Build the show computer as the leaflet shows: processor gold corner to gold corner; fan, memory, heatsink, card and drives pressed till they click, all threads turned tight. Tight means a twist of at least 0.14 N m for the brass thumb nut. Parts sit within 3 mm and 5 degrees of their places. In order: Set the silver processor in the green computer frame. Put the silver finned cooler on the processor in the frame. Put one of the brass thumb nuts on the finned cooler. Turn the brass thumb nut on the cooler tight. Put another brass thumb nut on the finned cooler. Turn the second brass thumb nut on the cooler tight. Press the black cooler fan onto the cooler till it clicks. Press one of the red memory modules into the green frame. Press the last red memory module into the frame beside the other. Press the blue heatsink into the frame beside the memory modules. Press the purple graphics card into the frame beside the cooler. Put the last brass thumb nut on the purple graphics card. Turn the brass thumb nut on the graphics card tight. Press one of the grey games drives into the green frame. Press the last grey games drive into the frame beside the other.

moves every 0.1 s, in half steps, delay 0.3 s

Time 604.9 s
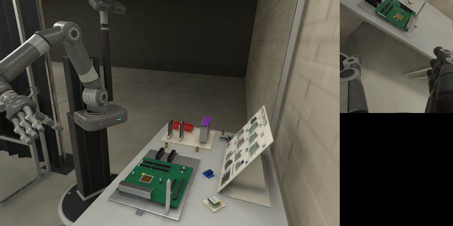C520 R381592436576563484504471404152t500408676i530590678m500590678r470590678e374500521

hold
R500498500
R500490500e500492500
R500482500e500480500
R500474500e500472500
R500466500e500466500
R500458500e502460501
R500452500e500458503
R500452500e500458503
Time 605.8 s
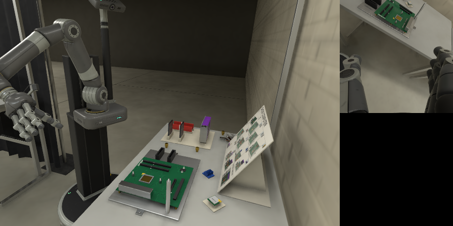C520 R381588436576563484504471404152t500408676i530590678m500590678r470590678e374496521

R500454500e500458503
R502458501e500460500
R500460500e500460500
R500462500e500460497
R500462500e500460497
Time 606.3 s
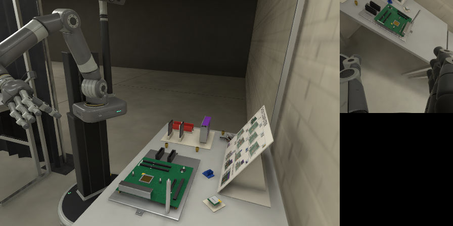C520 R381575436576563484504471404152t500408676i530590678m500590678r470590678e374485522

R500458500e500460500
R500460500e500460500
R500458500e500460500
R500460500e500460500
R500462500e500460500
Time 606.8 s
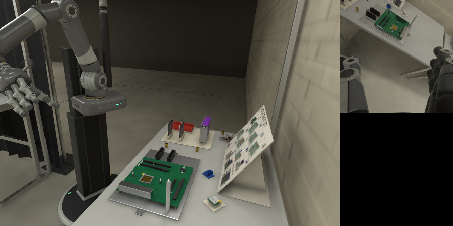C520 R381564436576563484504471404152t500408676i530590678m500590678r470590678e374474522

R502460501e500460500
R500460500e500460500
R500462500e498460499
R500462500e500460500
R500460500e500460500
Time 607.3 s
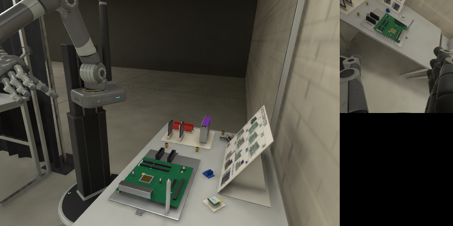C520 R381553436576563484504471404152t500408676i530590678m500590678r470590678e374462522

R500458500e500460500
R500460500e500460500
R500462500e500460500
R502460501e500460500
R500458500e500460500
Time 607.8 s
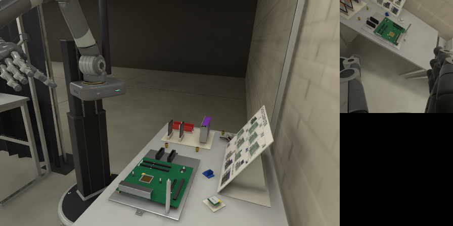C520 R381542436576563484504471404152t500408676i530590678m500590678r470590678e374451522

R500460500e500460500
R500462500e500460500
R500464500e501460498
R500468500e498462496
R500476500e498468496
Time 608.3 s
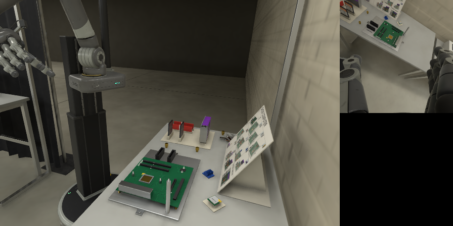C520 R381531436576563484504471404152t500408676i530590678m500590678r470590678e374440522

R499486502e500480497
hold
hold
hold
hold
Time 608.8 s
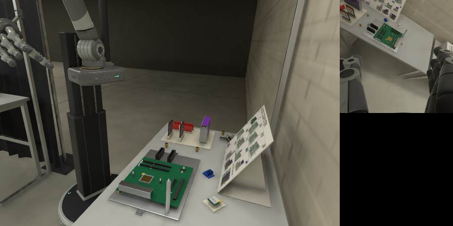C520 R381523436576563484504471404152t500408676i530590678m500590678r470590678e373431521

R500498500
B501500500
B508500500
B520500500
B534500500
B546500499
B555500499
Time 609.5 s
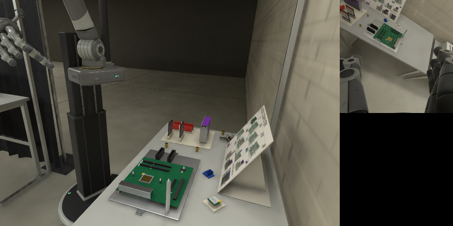C520 R381523436576563484504470405152t500408676i530590678m500590678r470590678e375431520

B558500499
B558500499
B554500499
B546500500
B535500500
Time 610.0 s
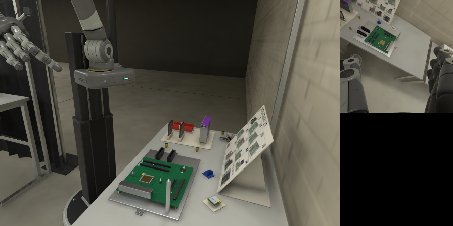C520 R400523417576563484504471404152t500408676i530590678m500590678r470590678e392431502

B521500500
B508500501
B502500510
B501500525
R506500499 B503500541
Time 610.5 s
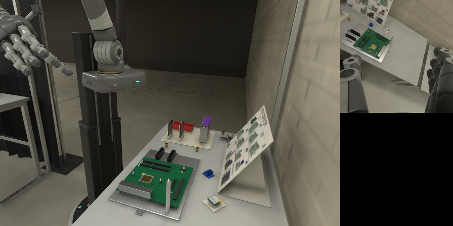C520 R416523401576564484504471404152t500408676i530590678m500590678r470590678e408431486

B504500553
B505500562
R500498500 B505500568
B506500570
R503500500 B506500568
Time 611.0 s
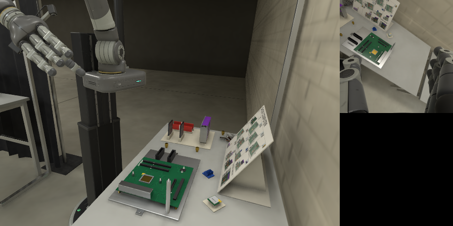C520 R432523401577563492515471406152t500408676i530590678m500590678r470590678e415431485

B505500563
B504500554
B504500543
R497500500 B503500529
R498500499 B501500513
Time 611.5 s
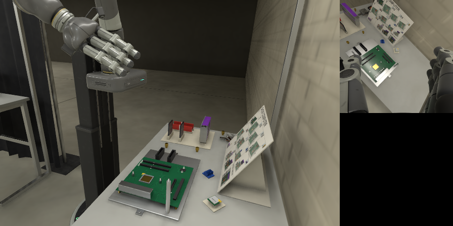C520 R467523409576563512538471412152t500408676i530590678m500590678r470590678e429431485

R496500499
hold
hold
hold
hold
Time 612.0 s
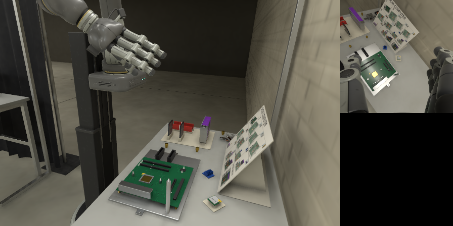C520 R479523414575563519546471416152t500408676i530590678m500590678r470590678e434431486

hold
hold
hold
hold
Ri500504498r500504498
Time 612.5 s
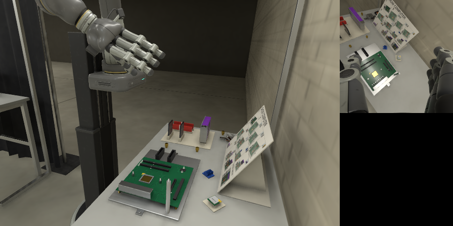C520 R478523414575563519546471416152t500408676i530590678m500590678r470590678e434431486

Ri500515493r500515493
Ri500524487r500524487
Ri500527483r500527483
Ri500521485r500521485
hold
hold
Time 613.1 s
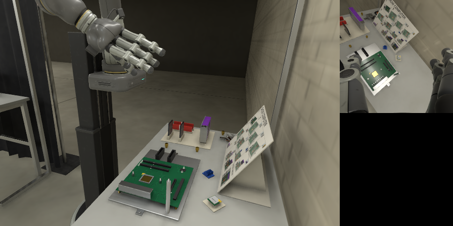C520 R478523414575563519546471416152t500408676i530609669m500590678r470609669e434431486

hold
R511516499500500503500t500503500m500498500
R524536496499500507500t500511500m500489500
R540560491499500512500t500512500m500488500
R551578489498500516500t500510499m500489499
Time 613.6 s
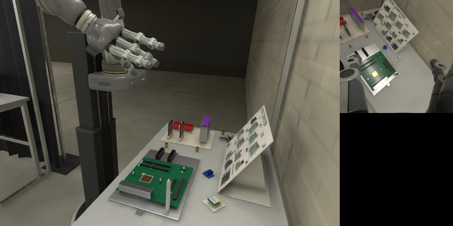C520 R478523413575563519546471416152t500407676i530625657m500590678r470625657e434431486

R563592488497502520500t500508499m500490499
R568600487496502522500t500507500m500489500
R571604487496502522500t500507500m500488500
R569604485494502521500t500507500m500488500
R569604485494502521500t500507500m500488500
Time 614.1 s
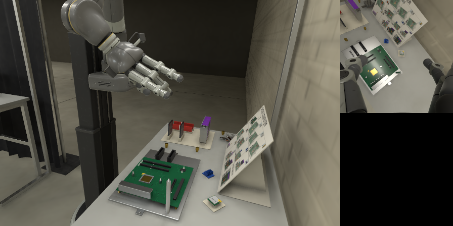C520 R491544410565573519550477416126t500423676i530625657m500572678r470625657e441435479

R569604485494502521500t500508500m500488500
R572606485493502522500t500508499m500488500
R572606485493504522500t500509500m500488496
R572604485494504521500t500509500m500488491
R569604485494502521500t500510500m500487483
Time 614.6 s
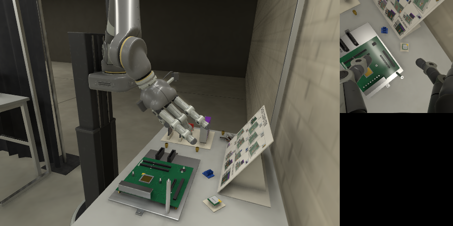C520 R510573406550585517553485417098t500433676i530625657m500554678r470625657e457446467

R569606485493502522500t500510500m500488486
R571606487494502521500t500510500m500496493
R569602485494502521500t500511494m500497498
R564594486494502518500t500512489
R554580489493502515500t500512485
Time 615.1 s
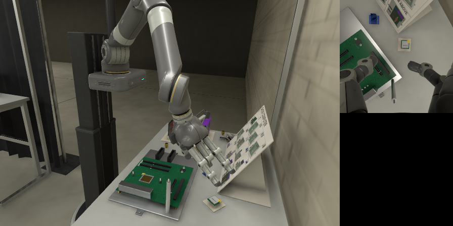C520 R529603402531594513554494416064t500446676i530625657m500533661r470625657e480467460

R543566490493500512500t500511488
R532546494495500509500t500504499i500498502m500496498r500498502
R521530496t500496503i500500499m500500499r500500499
R510514497496500502500t500499499
R501504498497500500500t500502495i500501499m500502501r500501499
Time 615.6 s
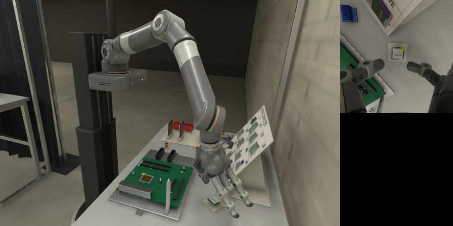C520 R543625399516598511554500416044t500464661i530625657m500532660r470625657e498493460

Rt500504495i500503497r500503497
Rt500501500i500503498m500497500r500503498
Rt500501499i500504496m500499500r500504496
Rt500500499i500503497m500498499r500503497
R502500501t500501499m500497500
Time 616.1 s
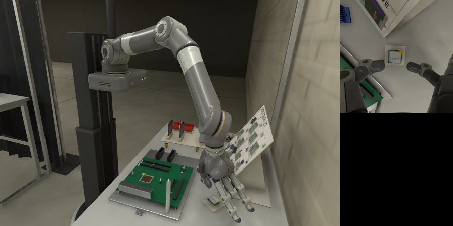C520 R545628398515598509554500416044t500465658i530621660m500532660r470621660e500498460

R502512501t500506499i500501499m500496500r500501499
R502526501t500507500
R499534502m500498500
R499536502t500501499i500499501m500498499r500499501
R499530502t500501500i500501500m500499500r500501500
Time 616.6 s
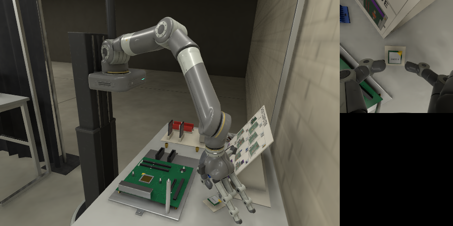C520 R545630398515599509554500416036t500468658i530624657m500527660r470624657e501498460

R500520500500500500500t500500499i500499501m500498500r500499501e504518501
R500510500i500495504m500497500r500495504e504512501
Rt500501500i500499500m500499500r500499500e503504502
Ri500505496m500501501r500505496
Ri500505496r500505496
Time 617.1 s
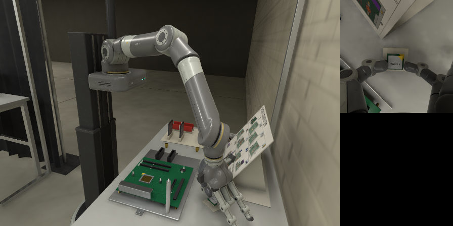C520 R545638399514599510554500416030t500471657i530623658m500525660r470623658e501505459

Rt500504500i500506495m500496500r500506495
Rt500505500m500495500
Rt500505500m500495500
Rt500500499m500498499
Rt500501499i500498502m500496498r500498502
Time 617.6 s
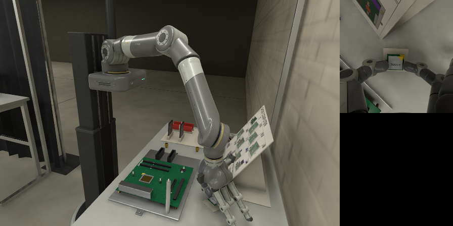C520 R545638398514599509554500416027t500473658i530623659m500523660r470623659e502505459

Ri500496503r500496503
Rt500503499i500495504m500496498r500495504
Ri500496503r500496503
Ri500494505r500494505
R500498500i500493505r500493505
R499480502
R496460502497494498500
R478452508486478495500i500498501r500498501
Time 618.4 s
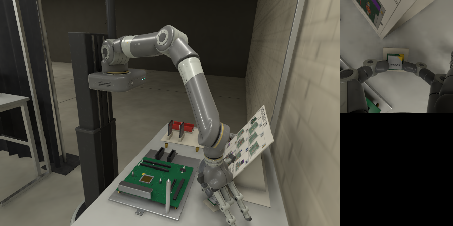C520 R545638398514599509554500416026t500473658i530618663m500523661r470618663e502505459

R458454518475462493500
R443462524466450494500
R436470527464442495500
R432478529463438499500
R428484528462436503500
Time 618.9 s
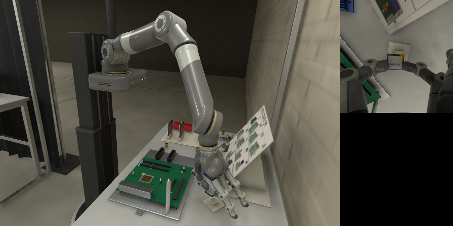C520 R541628400517598502566490426026t500473658i530611668m500523661r470611668e499490462

R428486531465434509500
R428488528471434515500
R428490528477432520500
R428494528486430525500
R429498526496432528500
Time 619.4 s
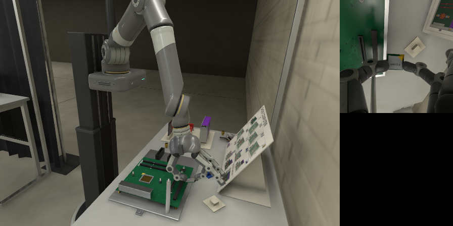C520 R522622408523595479595473484026t500473658i530610668m500523661r470610668e478468457

R429500523504432531500
R433502521512432530500
R436504521520436530500
R437508517526440528500e486514479
R442514516532442527500
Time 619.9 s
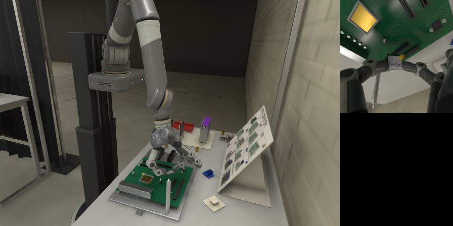C520 R502621416516597482586495550026t500473658i530610668m500523661r470610668e470462457

R452520513531450522500
R461522511528462516500
R474524508521474512500
R484526505514486505500
R493518502506494502500
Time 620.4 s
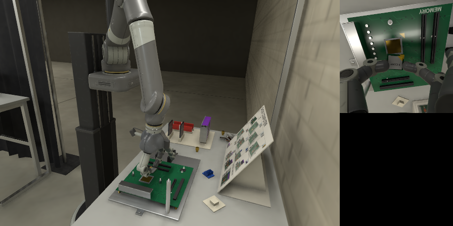C520 R486624422495599509544494589026t500473658i530610668m500523661r470610668e465466451

hold
hold
R502504504500498500500
R502510504500496500500
R500514503500496500500
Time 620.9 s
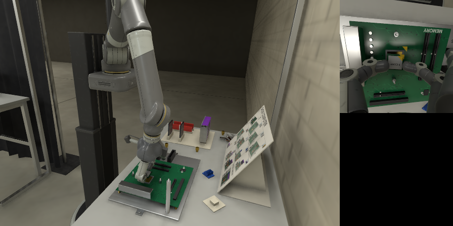C520 R481628423488597519532486594026t500473658i530610668m500523661r470610668e464473446

R500514500
R500512500
R500512500
R500510500
R500506500
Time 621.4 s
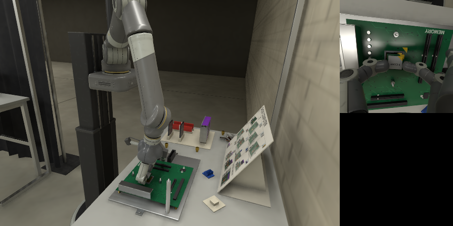C520 R482631424488597519529486594026t500473658i530610668m500523661r470610668e465475445

hold
R500500500
hold
hold
Rt500501499m500498499
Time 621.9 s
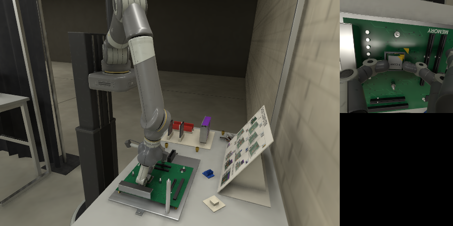C520 R482633424488598518529486595026t500473658i530610668m500523661r470610668e465476445

Rt500499500m500499500
Rt500498500m500502500
Rt500497500m500503500
hold
Rt500498500
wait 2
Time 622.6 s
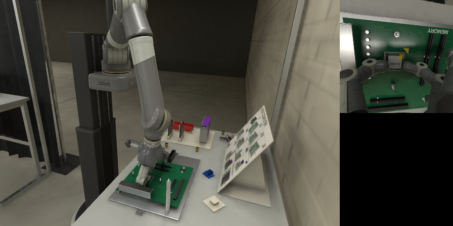C520 R482633424488598518529486595029t500472658i530610668m500525661r470610668e465476445

R501480498t500498501
R501458498
R499442502t500500501i500505496r500505496
R498436503t500501500i500510493r500510493
R500446500i500510492r500510492
R500464500t500501499i500508494r500508494
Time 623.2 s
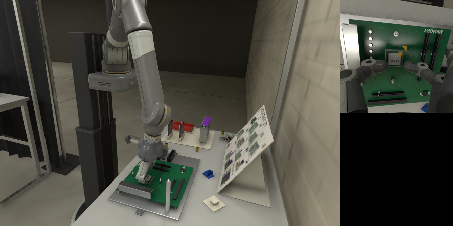C520 R482627423488598518530486595032t500471658i530610668m500526661r470611668e464473446

R500482500i500505496r500505496
Ri500504497r500504497
hold
hold
R502514507
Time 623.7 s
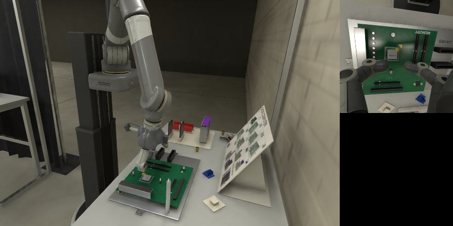C520 R482617424488598518529486595031t500472658i530623658m500526661r470623658e461464451

R503528515503500500500
R503536520506500499500
R503538520505500496500
R503540520504500498500
R502540517504500498500
R503534510
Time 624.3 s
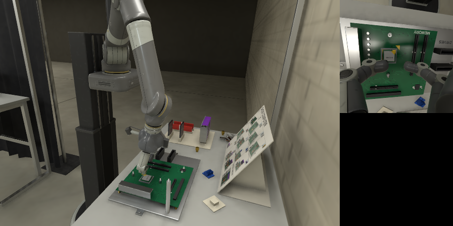C520 R482622426488597521529484594030t500472658i530625657m500526661r470625657e462467449

R500526503
R500516500
R500508500
R500506500
hold
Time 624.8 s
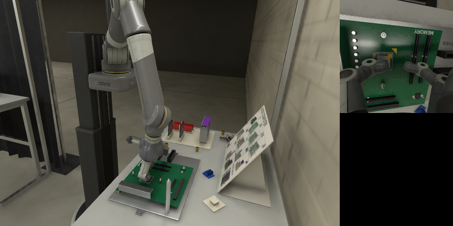C520 R483632430489597523529480594030t500472658i530625657m500526661r470625657e463475445

R500504500t500500501
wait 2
R500504503
Rt500499502
Rt500498502
hold
Rt500498502
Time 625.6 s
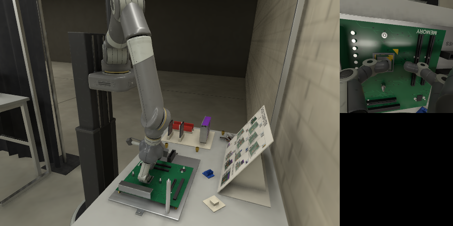C520 R483633429490597523529481594029t500473657i530625657m500526661r470625657e464476444

hold
R500504500t500497503
hold
R498504499
hold
R500506497
R500506497t500496503
hold
Rt500495503
Rt500494503
hold
Rt500494504
Rt500494504
Rt500494504
R500502500
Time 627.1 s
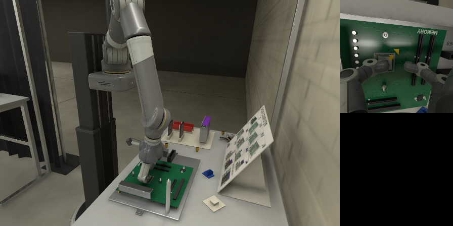C520 R483633429490597523529481594029t500473657i530625657m500526661r470625657e463476444

R499486502502500501500
R499466502t500496502
R500446503497500500500t500501499e501452531
R500436503493500502500t500503497e504444541
R502446504493500502500e500454533
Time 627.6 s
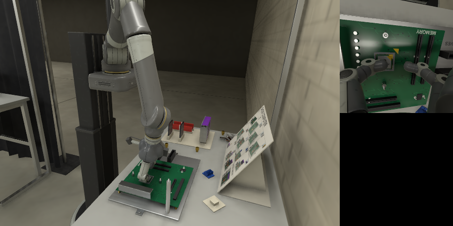C520 R482631429489597523529481594034t500469661i530625657m500526661r470625657e463475445

R500464503t500503498e501470521
R498484499499500502500e501488511
Rt500501500
hold
hold
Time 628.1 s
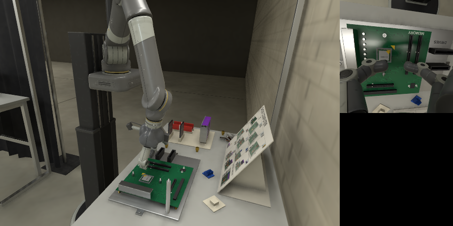C520 R483618429488598518529486595031t500471658i530625657m500526661r470625657e463463453

hold
Rt500498503i500498501m500503502r500498501
Rt500486512i500491507m500516512r500491507
Rt500463520i500479514m500540519r500479514
Rt500448516i500472517m500549515r500472517
Rt500450506i500475514m500542505r500475514
Rt500469499
